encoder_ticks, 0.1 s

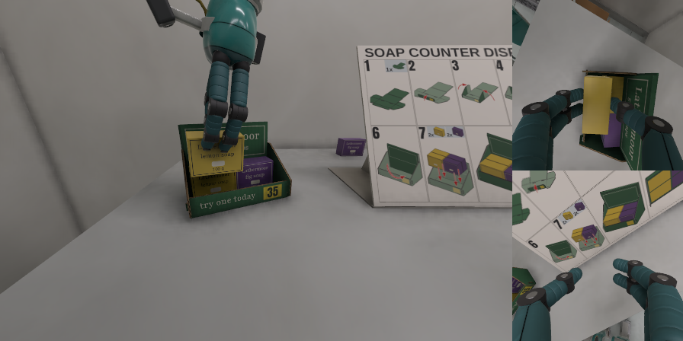R joints 87 83 -58 136 -114 61 -7, 480 -148 133, 55 33 -77, 11 -94 -33, 42, tips 0 -30 146, 12 29 147, -12 29 147. L joints 133 74 -105 128 -70 85 129, 359 228 119, -11 23 -97, 57 81 13, 30, tips 0 23 145, 12 -24 146, -12 -24 146. Torso joints 431. Base. Head 32 21. Camera 182 49 156, 80 49 -35, 52 -85 0
3037,2988,1386,3599,750,2746,1968,42,0,-30,146,12,29,147,-12,29,147,3559,2895,854,3505,1250,3017,3512,30,0,23,145,12,-24,146,-12,-24,146,431,0,0,2048,2407,2282

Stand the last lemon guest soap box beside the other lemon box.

3037,2988,1386,3599,750,2746,1968,42,0,-30,146,12,29,147,-12,29,146,3554,2894,852,3504,1245,3013,3510,15,0,9,141,12,-13,143,-12,-13,143,431,0,0,2048,2407,2282
